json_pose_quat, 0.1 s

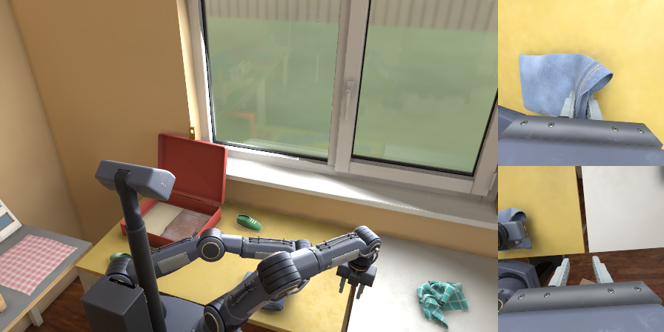R 279 -542 203, 0 10 -99, 1 -99 -10, 44. L 341 -296 43, 0 31 -95, 1 -95 -31, 19. Base. Camera -674 -630 1245, 78 35 -52, 39 -92 -3
{"right": {"position": [0.279, -0.542, 0.203], "rotation": [0.050, -0.999, -0.003, 0.000], "gripper": 0.044}, "left": {"position": [0.341, -0.296, 0.043], "rotation": [0.155, -0.988, -0.006, 0.000], "gripper": 0.019}, "base": [0.000, 0.000, 0.000]}

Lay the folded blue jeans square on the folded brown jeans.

{"left": {"position": [0.342, -0.291, 0.069], "rotation": [0.129, -0.992, -0.005, 0.003], "gripper": 0.010}}
